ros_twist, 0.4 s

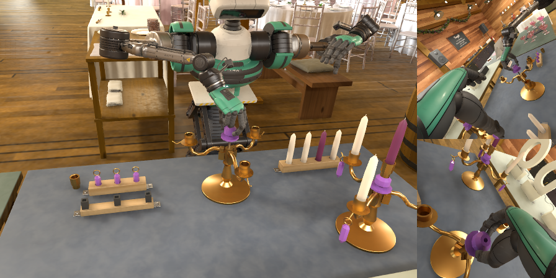R 503 -113 237, -5 3 -100, 80 60 -2, 32, tips 14 16 124, 24 64 125, 7 63 126, -10 43 56, -22 42 51. L 382 263 392, 25 -44 -87, -43 75 -50, 96, tips 15 12 123, 21 -106 124, 4 -106 125, -13 -107 122, -28 -104 102. Base. Camera 1386 -409 716, -85 21 -49, 22 97 4

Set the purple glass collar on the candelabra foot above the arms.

right_twist: {linear: {x: -0.002, y: 0.000, z: -0.024}, angular: {x: 0.00, y: 0.00, z: 0.04}}
right_gripper: {position: 0.017}
right_thumb: {thumb_x: 0.000, thumb_y: 0.000, thumb_z: 0.000}
right_index: {index_x: 0.000, index_y: 0.000, index_z: 0.000}
right_middle: {middle_x: 0.000, middle_y: 0.000, middle_z: 0.000}
right_ring: {ring_x: 0.000, ring_y: 0.000, ring_z: 0.000}
right_little: {little_x: 0.000, little_y: 0.000, little_z: 0.000}
left_twist: {linear: {x: 0.000, y: 0.000, z: 0.000}, angular: {x: 0.00, y: 0.00, z: 0.00}}
left_gripper: {position: 0.096}
left_thumb: {thumb_x: 0.000, thumb_y: 0.000, thumb_z: 0.000}
left_index: {index_x: 0.000, index_y: 0.000, index_z: 0.000}
left_middle: {middle_x: 0.000, middle_y: 0.000, middle_z: 0.000}
left_ring: {ring_x: 0.000, ring_y: 0.000, ring_z: 0.000}
left_little: {little_x: 0.000, little_y: 0.000, little_z: 0.000}
cmd_vel: {linear: {x: 0.000, y: 0.000}, angular: {z: 0.000}}
